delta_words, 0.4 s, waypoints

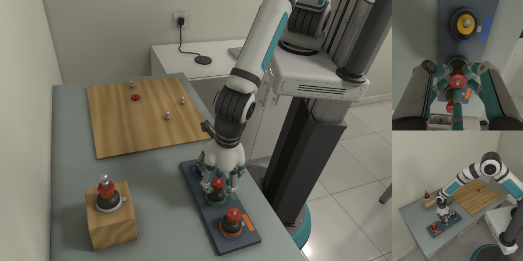R 109 586 498, 0 100 0, 90 0 -44, 42, tips 0 -29 146, 28 -9 147, 17 24 147, -17 23 147, -28 -9 147. Base. Camera 668, 5 64 77, 100 -8 0

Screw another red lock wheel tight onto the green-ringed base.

R right 1 ccw 48 close 1t500500500i500500500m500500500r500499500l500500500 B500500500
